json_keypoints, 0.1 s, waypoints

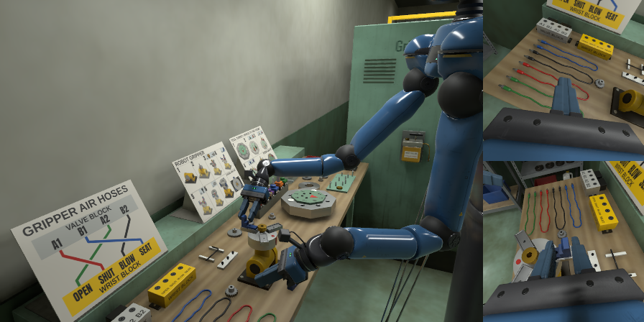R 663 80 1010, 18 80 -57, 97 -22 0, 30. L 539 405 999, 82 5 -57, 5 -100 0, 0. Base. Camera 388 1111 1542, 26 -92 -29, -97 -26 -3
{"right": {"points": [641.3, -15.4, 1078.6, 638.9, 85.9, 1009.6, 687.3, 74.8, 1009.6]}, "left": {"points": [441.0, 399.7, 1068.1, 539.7, 395.2, 999.2, 538.6, 415.2, 999.3]}, "base": [0.0, 0.0, 0.000]}

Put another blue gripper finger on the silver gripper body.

{"right": {"points": [634.7, -25.2, 1110.7, 632.6, 76.1, 1041.8, 680.9, 65.0, 1041.8]}, "left": {"points": [440.8, 399.8, 1068.0, 539.5, 395.2, 999.1, 538.5, 415.2, 999.2]}, "base": [0.0, -0.1, 0.000]}
